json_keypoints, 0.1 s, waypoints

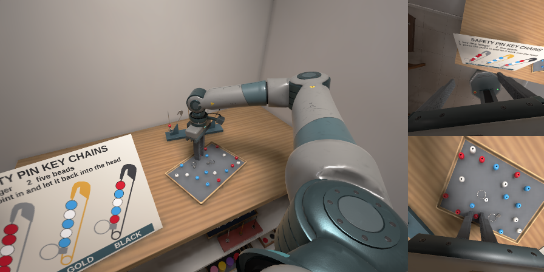R 540 -505 838, 0 0 -100, -29 96 0, 21. L 514 94 1172, 0 0 -100, 0 -100 0, 128. Base. Head -48 37. Camera 114 -66 1402, 54 -59 -60, -74 -67 0
{"right": {"points": [540.0, -504.8, 957.5, 546.2, -524.5, 837.5, 534.4, -484.8, 837.5]}, "left": {"points": [514.0, 94.1, 1291.9, 513.8, 20.3, 1171.8, 513.7, 168.3, 1172.0]}, "base": [0.0, 0.0, 0.000], "head": [-0.831, 0.643]}

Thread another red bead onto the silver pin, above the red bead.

{"right": {"points": [540.5, -504.6, 957.5, 544.7, -519.6, 837.5, 535.7, -489.5, 837.5]}, "left": {"points": [514.0, 94.2, 1291.9, 513.9, 20.3, 1171.9, 513.8, 168.3, 1171.9]}, "base": [-0.2, -0.1, 0.000]}
